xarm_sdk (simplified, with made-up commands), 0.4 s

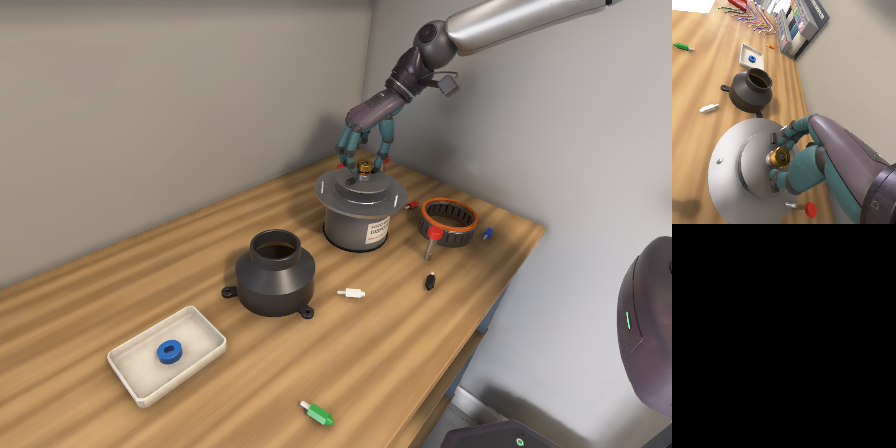R 605 -36 168, -1 -2 -100, 59 81 -2, 38, tips 15 20 124, 23 73 125, 6 73 125, -10 41 63, -22 40 56. Base. Camera 311 544 483, 42 -70 -58, -82 -56 8
arm.set_servo_cartesian([605.1, -35.5, 168.2, -178.7, 0.4, 143.7])
arm.set_gripper_position(336)
arm.move_thumb(15.0, 20.0, 124.2)
arm.move_index(23.5, 73.0, 125.2)
arm.move_middle(6.5, 72.9, 124.9)
arm.move_ring(-9.9, 41.1, 63.4)
arm.move_little(-22.1, 40.2, 56.3)
base.move(0.0, 0.0, 0.0)

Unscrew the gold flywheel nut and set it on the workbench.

arm.set_servo_cartesian([604.6, -35.4, 168.5, -179.7, 1.1, 98.2])
arm.set_gripper_position(331)
arm.move_thumb(15.0, 21.0, 124.2)
arm.move_index(23.5, 73.6, 125.2)
arm.move_middle(6.5, 72.7, 124.9)
arm.move_ring(-9.9, 39.8, 65.6)
arm.move_little(-21.7, 39.8, 57.8)
base.move(0.1, -0.2, 0.0)
